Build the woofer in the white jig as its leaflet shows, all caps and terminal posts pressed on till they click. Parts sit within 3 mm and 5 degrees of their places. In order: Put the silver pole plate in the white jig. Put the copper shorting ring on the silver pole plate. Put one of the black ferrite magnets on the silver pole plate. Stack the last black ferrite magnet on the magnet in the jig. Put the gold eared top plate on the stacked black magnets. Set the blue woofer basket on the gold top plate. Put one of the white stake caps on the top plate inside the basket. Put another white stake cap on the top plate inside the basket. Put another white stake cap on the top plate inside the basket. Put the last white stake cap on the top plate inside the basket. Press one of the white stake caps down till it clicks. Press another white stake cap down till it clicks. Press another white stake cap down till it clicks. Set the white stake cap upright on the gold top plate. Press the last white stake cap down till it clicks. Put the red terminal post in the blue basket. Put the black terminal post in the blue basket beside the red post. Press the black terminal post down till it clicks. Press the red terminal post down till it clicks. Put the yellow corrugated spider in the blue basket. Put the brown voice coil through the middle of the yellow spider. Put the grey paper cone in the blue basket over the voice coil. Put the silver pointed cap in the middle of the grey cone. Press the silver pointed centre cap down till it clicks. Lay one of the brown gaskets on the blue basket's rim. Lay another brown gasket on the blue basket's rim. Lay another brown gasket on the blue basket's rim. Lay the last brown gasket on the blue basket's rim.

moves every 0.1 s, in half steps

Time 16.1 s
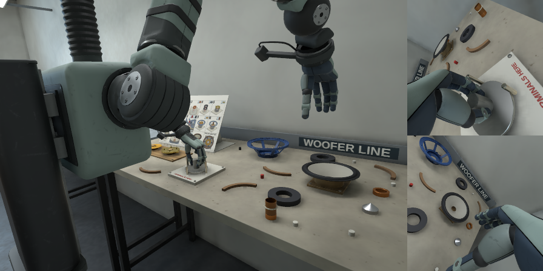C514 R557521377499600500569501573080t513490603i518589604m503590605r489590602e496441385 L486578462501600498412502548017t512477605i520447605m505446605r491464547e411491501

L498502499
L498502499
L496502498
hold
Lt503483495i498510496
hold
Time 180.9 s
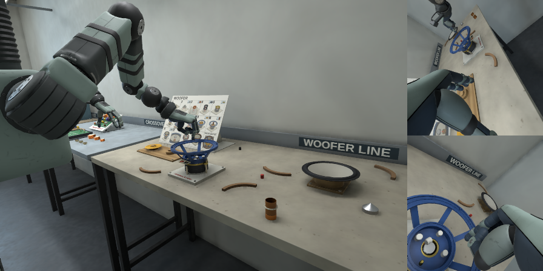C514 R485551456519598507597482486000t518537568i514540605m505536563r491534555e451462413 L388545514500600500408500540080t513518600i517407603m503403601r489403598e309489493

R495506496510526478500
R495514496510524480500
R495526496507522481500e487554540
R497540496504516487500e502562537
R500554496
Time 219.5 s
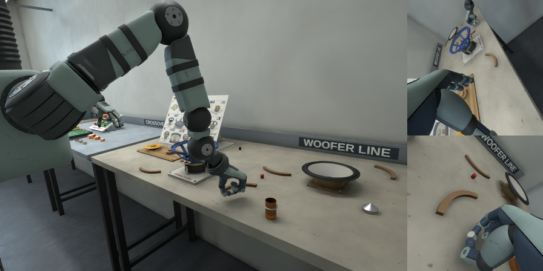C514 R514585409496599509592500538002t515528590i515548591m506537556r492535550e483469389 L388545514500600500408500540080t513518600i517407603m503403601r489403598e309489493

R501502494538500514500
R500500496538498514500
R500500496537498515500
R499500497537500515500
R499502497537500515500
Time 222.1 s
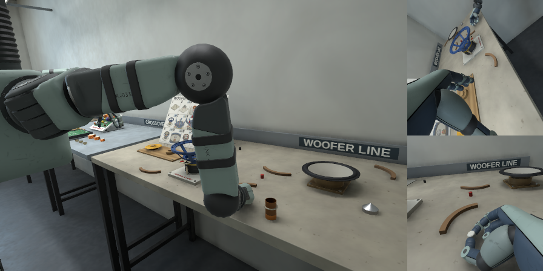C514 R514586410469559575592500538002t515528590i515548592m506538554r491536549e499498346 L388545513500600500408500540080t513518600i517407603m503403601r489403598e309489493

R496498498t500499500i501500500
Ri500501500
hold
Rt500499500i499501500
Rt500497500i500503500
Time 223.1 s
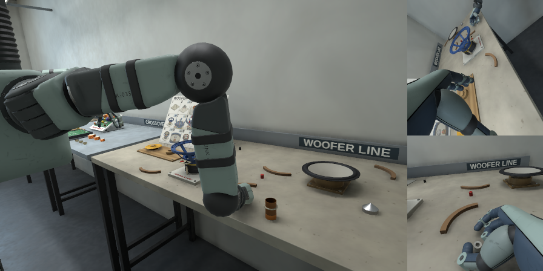C514 R513585410469559575592500538015t514520591i514558592m506537560r491535553e499498346 L388545513500600500408500540080t513518600i517407603m503403601r489403598e309489493

Rr500500505
Rr500499505
Rm500500501
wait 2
R501498498r500500501
hold
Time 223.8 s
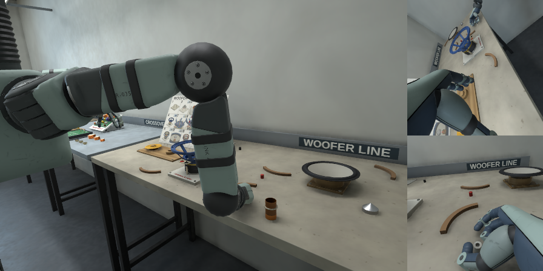C514 R513585410469559574592500538014t515520590i514558592m506537562r491533559e499498346 L388545513500600500408500540080t513518600i517407603m503403601r489403598e309489493

R500490500
R498480499r501500500
R498472499r500501497
R498472499
R498480499r500500497
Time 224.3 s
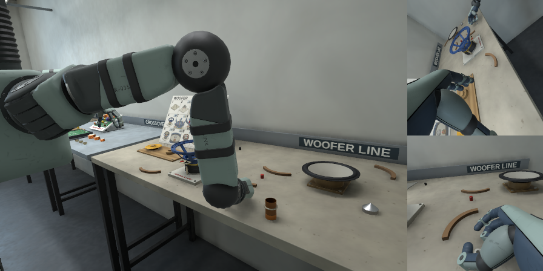C514 R514581410469559575592500538014t515520590i514558592m506537562r492534557e498493346 L388545513500600500408500540080t513518600i517407603m503403601r489403598e309489493

hold
Rr500500499
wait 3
R498498499
R497496501
hold
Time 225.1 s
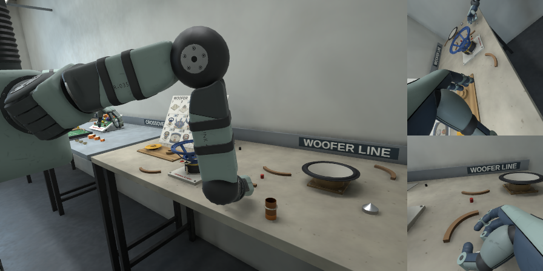C514 R514580410469559575592500538014t515520590i514558592m506537562r492534555e498492346 L388545513500600500408500540080t513518600i517407603m503403601r489403598e309489493

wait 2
Ri500501501
Rt500497505i499505506
Rt500487512i498516512
Rt500476513i499525511
Rt501473508i500523506
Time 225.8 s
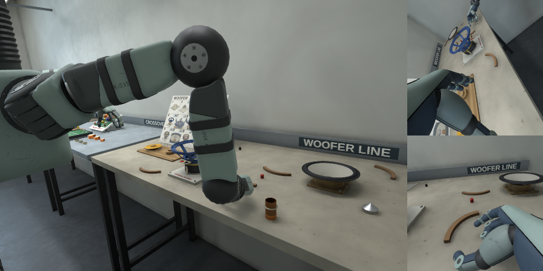C514 R513579410469559575592500538042t515504604i512579605m506537562r492534555e498492346 L388545513500600500408500540080t513518600i517407603m503403601r489403598e309489493

Rt498481502i500514501
Ri500506499
Rt498497499
hold
R498498499496500498500t500503501i500496501
R497494496489500495500t500507501i500492501
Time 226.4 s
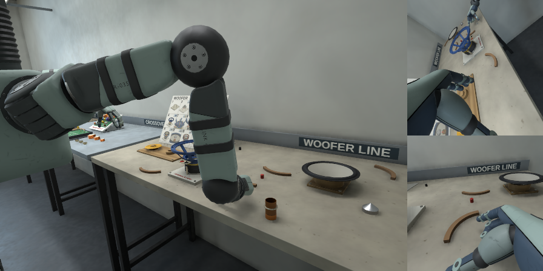C514 R513579410469560574592500538060t513490603i513588604m506537562r492534555e498491347 L388545513500600500408500540080t513518600i517407603m503403601r489403598e309489493

R497490496482500491500t500510501i500490501
R497492496474500490500t500511500i500490500
R497492496470500488500t500511500i500490500
R497492496468502484500t500511500i500489500
R497492496466502484500t500511500i500489500
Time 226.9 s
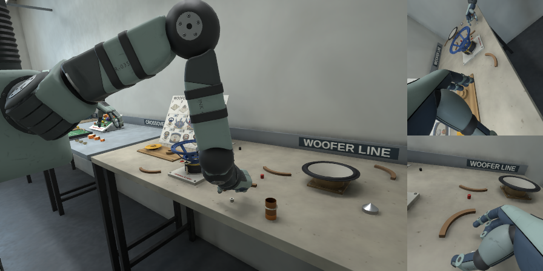C514 R513578409476578558592499538036t513506605i513572605m506537562r492534555e495479356 L388545513500600500408500540080t513518600i517407603m503403601r489403598e309489493

R497494496465502485500t500511500i500489500
R497494496465500485500t500510500i500490500
R497496496466500484500t500509500i500495500
R497496496466500484500t500502500i500496500
R497496496466502484500t500503500
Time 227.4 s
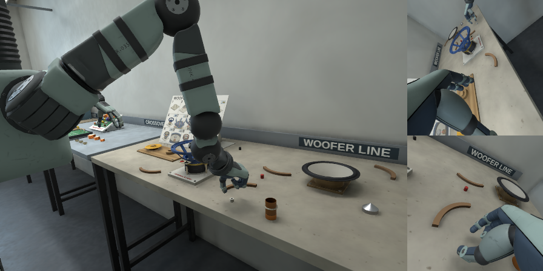C514 R513578407489595531592498538016t513519605i513559605m506537562r492534555e487467375 L388545513500600500408500540080t513518600i517407603m503403601r489403598e309489493

R497496496466500484500t500506499i501492499
R497498496465500485500t499500500i499500500
R496500498465500485500t499500500i500501500
R496500498464500483500t500499500
R497500496466500484500
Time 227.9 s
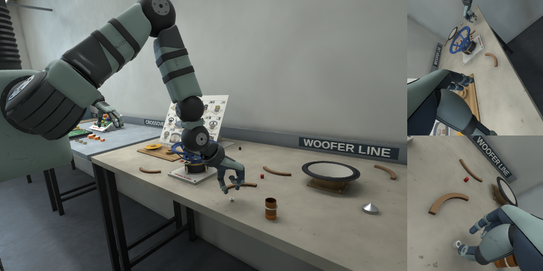C514 R513578406504600499592496539014t512521604i513557605m506537562r492534555e472463398 L388545514500600500408500540080t513518600i517407603m503403601r489403598e309489493

R498500495466502484500
R498502495469502485500
R497502496473500487500e461524548
R498504495477500489500e483518527
R500504496482500491500
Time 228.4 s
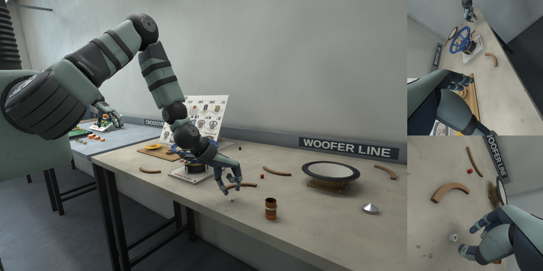C514 R513578404517595473591495540013t513521604i513558605m506537562r492534555e461468413 L388545514500600500408500540080t513518600i517407603m503403601r489403598e309489493

R500504496487500494500e496514513
hold
R499502497
hold
hold
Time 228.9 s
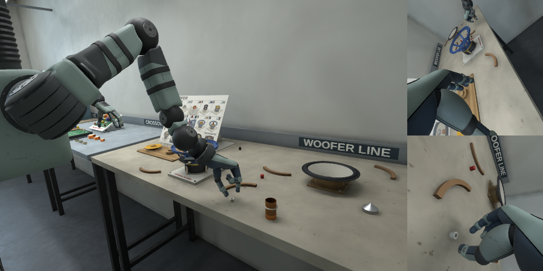C514 R513579404519593468591495541013t513521604i513558605m506537562r492534555e460470415 L388545514500600500408500540080t513518600i517407603m503403601r489403598e309489493

hold
hold
R502500496
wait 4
R498504499e508504497
R499508502e513506495
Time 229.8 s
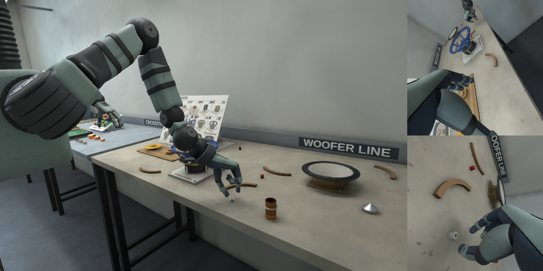C514 R513579404519593468591495541013t513521604i513558605m506537562r492534555e461470415 L388545514500600500408500540080t513518600i517407603m503403601r489403598e309489493

R499510502e516508494
R499510502e513508495
R499510502500502500500e509510500
R500510500
R498510499
